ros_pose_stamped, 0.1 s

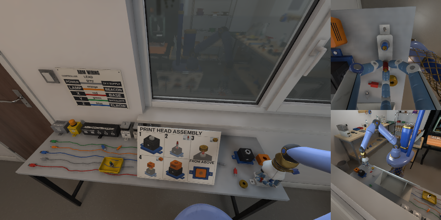R 447 -212 48, 1 1 -100, -95 32 0, 16, tips 0 -17 146, 13 8 145, -14 8 145. Base. Camera 20 178 765, 72 24 -65, 32 -95 0
pose: {position: {x: 0.4469, y: -0.2125, z: 0.0483}, orientation: {x: -0.583, y: 0.812, z: 0.002, w: 0.005}}
gripper: {position: 0.0165}
thumb: {thumb_x: 0.0000, thumb_y: -0.0171, thumb_z: 0.1458}
index: {index_x: 0.0132, index_y: 0.0079, index_z: 0.1453}
middle: {middle_x: -0.0141, middle_y: 0.0083, middle_z: 0.1452}
base: {forward: 0.0000, left: 0.0000, turn_left: 0.000}

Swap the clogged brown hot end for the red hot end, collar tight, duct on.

pose: {position: {x: 0.4470, y: -0.2125, z: 0.0485}, orientation: {x: -0.583, y: 0.812, z: 0.002, w: 0.005}}
gripper: {position: 0.0118}
thumb: {thumb_x: 0.0000, thumb_y: -0.0131, thumb_z: 0.1438}
index: {index_x: 0.0082, index_y: 0.0049, index_z: 0.1433}
middle: {middle_x: -0.0100, middle_y: 0.0053, middle_z: 0.1432}
base: {forward: 0.0001, left: 0.0002, turn_left: 0.000}
